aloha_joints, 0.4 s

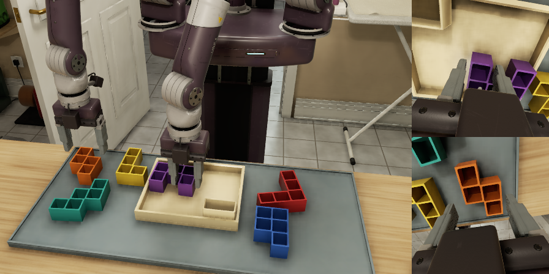R joints 22 37 23 109 0 11 -22, 374 -315 84, 0 0 -100, 0 -100 0, 78. L joints -34 50 24 78 0 28 31, 429 -59 59, 0 0 -100, -5 -100 0, 44. Torso joints 830. Base. Camera 1099 91 650, -81 -13 -57, -15 99 -1
[-0.590, 0.871, 0.421, 1.358, 0.003, 0.491, 0.538, 0.46, 0.381, 0.648, 0.406, 1.899, 0.002, 0.188, -0.383, 0.83, 0.830, 0.000, 0.000, 0.000]

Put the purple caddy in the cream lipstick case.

[-0.590, 0.880, 0.422, 1.352, 0.004, 0.486, 0.538, 0.47, 0.381, 0.648, 0.406, 1.899, 0.002, 0.188, -0.383, 0.83, 0.830, 0.000, 0.000, 0.000]
